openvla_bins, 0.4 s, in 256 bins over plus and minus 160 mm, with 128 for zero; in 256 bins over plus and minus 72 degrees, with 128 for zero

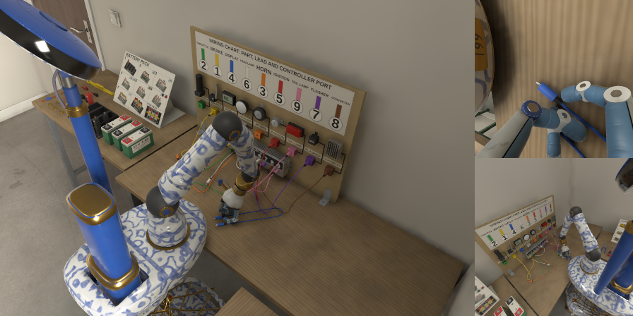R -66 244 1578, -47 75 47, 84 21 49, 29, tips 0 29 102, 17 9 133, -17 10 133. Base. Camera 1236, 1 -75 -66

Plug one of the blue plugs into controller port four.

128 128 128 128 128 128 2 128 128 128 114 120 125 141 120 124 128 128 128
